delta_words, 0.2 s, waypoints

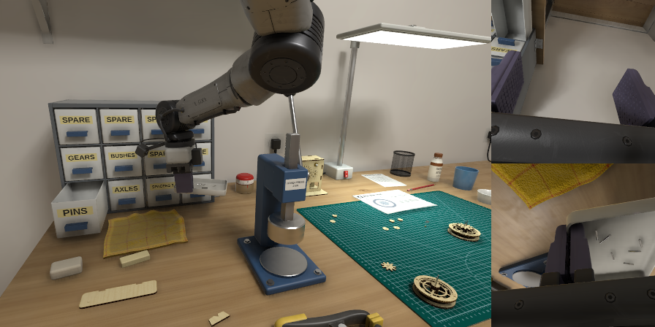R -142 242 626, 8 100 -3, -2 4 100, 2. L -528 -46 487, 0 100 0, -95 0 -31, 94. Base. Camera 351, 1 27 96, 100 -3 0

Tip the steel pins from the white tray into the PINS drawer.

R left 43 up 16 near 24 tipnear 2 cw 9 tipleft 3 close 2 L right 0 B500500500
